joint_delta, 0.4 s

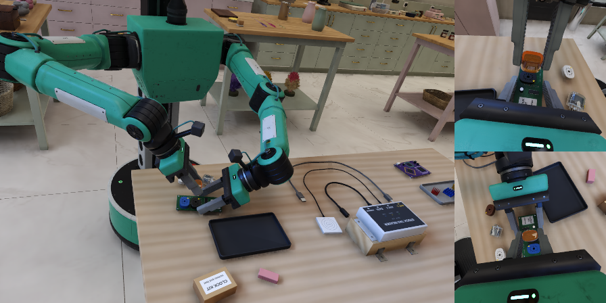R joints 107 46 -109 88 -60 51 -32, 702 -198 73, 26 53 -81, 90 -43 1, 30. L joints 83 -9 -79 27 -52 81 -85, 705 -178 17, -34 -72 -61, -90 43 -1, 53. Torso joints 442. Camera 1215 -489 566, -69 48 -54, 49 86 14

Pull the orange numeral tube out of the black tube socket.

R498497503490504505493492 L501500495503494499505497
